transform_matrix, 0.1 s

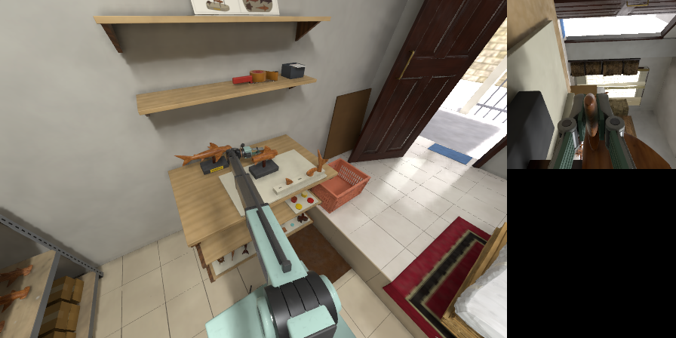R 899 -416 143, -21 -98 -3, 0 -3 100, 11. Base. Camera 28 130 877, 65 -36 -67, -48 -88 0
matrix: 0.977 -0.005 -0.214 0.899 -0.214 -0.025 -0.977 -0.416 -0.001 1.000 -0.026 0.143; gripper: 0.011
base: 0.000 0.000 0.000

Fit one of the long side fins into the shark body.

matrix: 0.976 -0.009 -0.218 0.895 -0.218 -0.023 -0.976 -0.416 0.004 1.000 -0.025 0.143; gripper: 0.000
